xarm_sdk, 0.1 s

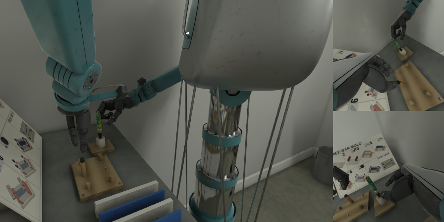R 396 -9 881, 5 89 -46, 100 -6 0, 9, tips 15 30 124, 15 64 125, 7 43 74. L 379 193 906, 0 -1 -100, -65 76 0, 25, tips 15 -27 124, 24 -67 126, 7 -66 125. Base. Camera 136 626 1157, 7 -94 -33, -100 -9 3
right.set_servo_cartesian([396.3, -9.4, 881.4, 179.5, -62.9, 87.1])
right.set_gripper_position(81)
right.move_thumb(15.4, 29.6, 124.1)
right.move_index(15.3, 64.1, 125.2)
right.move_middle(6.6, 43.4, 73.6)
left.set_servo_cartesian([379.0, 193.0, 906.4, -179.7, -0.3, -139.2])
left.set_gripper_position(219)
left.move_thumb(15.2, -26.7, 124.0)
left.move_index(23.6, -66.6, 125.7)
left.move_middle(6.5, -66.2, 125.2)
base.move(0.0, 0.0, 0.0)

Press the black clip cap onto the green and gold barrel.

right.set_servo_cartesian([396.4, -9.5, 881.2, 179.5, -62.9, 87.1])
right.set_gripper_position(80)
right.move_thumb(15.7, 30.1, 124.2)
right.move_index(15.2, 63.8, 125.1)
right.move_middle(6.6, 43.5, 73.8)
left.set_servo_cartesian([378.4, 195.1, 877.7, -179.8, -0.3, -139.2])
left.set_gripper_position(221)
left.move_thumb(15.2, -26.8, 124.0)
left.move_middle(6.6, -66.9, 125.1)
